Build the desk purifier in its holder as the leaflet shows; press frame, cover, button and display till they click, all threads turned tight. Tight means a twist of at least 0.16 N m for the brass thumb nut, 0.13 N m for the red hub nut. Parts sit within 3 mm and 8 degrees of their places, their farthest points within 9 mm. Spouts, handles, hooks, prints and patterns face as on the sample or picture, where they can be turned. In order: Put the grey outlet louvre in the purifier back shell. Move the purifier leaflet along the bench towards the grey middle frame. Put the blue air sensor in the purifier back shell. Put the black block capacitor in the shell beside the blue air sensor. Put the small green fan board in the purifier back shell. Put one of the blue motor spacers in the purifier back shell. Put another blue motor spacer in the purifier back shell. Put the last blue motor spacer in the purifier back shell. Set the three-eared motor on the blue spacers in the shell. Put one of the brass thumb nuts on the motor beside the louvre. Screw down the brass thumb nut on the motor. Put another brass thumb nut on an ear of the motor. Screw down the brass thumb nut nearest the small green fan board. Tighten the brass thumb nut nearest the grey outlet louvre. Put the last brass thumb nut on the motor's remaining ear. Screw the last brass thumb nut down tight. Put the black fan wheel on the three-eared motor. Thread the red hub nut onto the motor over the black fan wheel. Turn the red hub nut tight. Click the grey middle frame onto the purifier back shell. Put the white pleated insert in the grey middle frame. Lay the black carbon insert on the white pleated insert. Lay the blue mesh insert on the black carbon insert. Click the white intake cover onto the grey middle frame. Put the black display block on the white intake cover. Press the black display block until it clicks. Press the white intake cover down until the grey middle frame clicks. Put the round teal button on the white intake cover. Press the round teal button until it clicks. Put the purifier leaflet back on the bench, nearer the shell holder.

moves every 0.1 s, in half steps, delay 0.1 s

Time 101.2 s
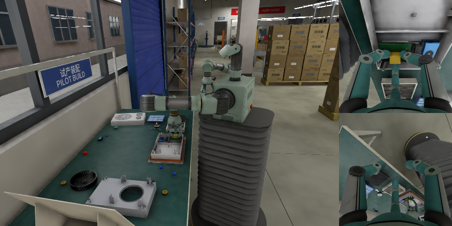C521 R572624669500600500515500401052t500466647i530517647m470517647e636581695 L504666574500600500408500462023t500520647i519489647m485491646e471588515

hold
hold
L502500499498500501500
L502504499
L502510499496500500500
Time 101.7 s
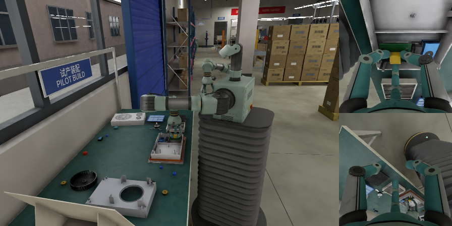C521 R572624669500600500515500401052t500466647i530517647m470517647e636581695 L504667574500600500408500462023t500520647i519489647m485491646e471588515

L501512497496500500500
L501514497
L501512497
L501514497
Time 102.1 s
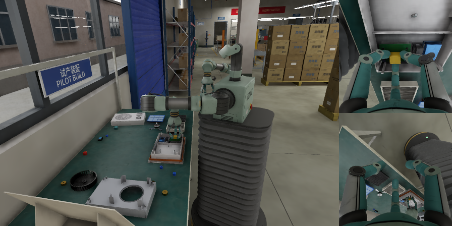C521 R572624669500600500515500401052t500466647i530517647m470517647e636581695 L504669574500600497408499462023t500520647i519489647m485491646e471589517

L501512497
L501512497
L501508497
Lt501488495i486511493m509506496
